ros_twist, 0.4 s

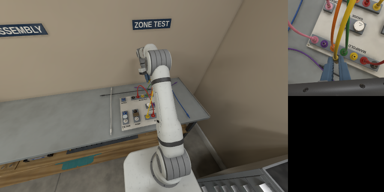R 644 -54 175, -31 -18 -93, -46 89 -1, 10. Base. Head -13 46. Camera 3 132 675, 68 -16 -72, -22 -97 0

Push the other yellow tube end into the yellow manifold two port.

twist: {linear: {x: -0.042, y: 0.137, z: -0.140}, angular: {x: -0.39, y: 0.70, z: 0.06}}
gripper: {position: 0.000}
cmd_vel: {linear: {x: 0.000, y: 0.000}, angular: {z: 0.000}}
head: {pan: 0.00, tilt: 0.00}
